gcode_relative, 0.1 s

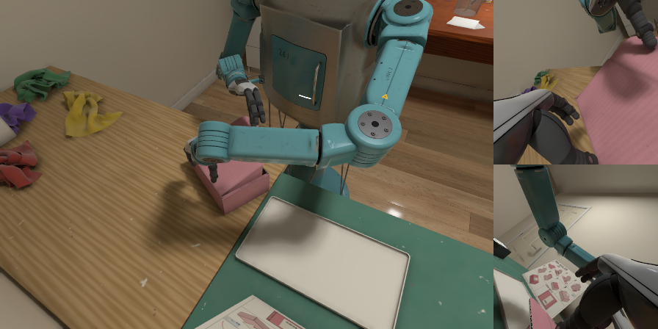R 368 61 175, 37 67 -64, 31 56 77, 96, tips 15 -10 124, 21 104 125, 4 104 125. L 533 34 109, 0 -6 -100, 8 99 -6, 62, tips 15 -8 125, 21 -85 126, 4 -85 125. Base. Camera 757 484 664, -42 -52 -75, -73 68 -6

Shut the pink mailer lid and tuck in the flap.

T1 G91 G1 X-1.2 Y0.4 Z-6.7
T2 G91 G1 X-0.2 Y-1.1 Z-5.9 A0.5 B0.0 C0.2 S65.8
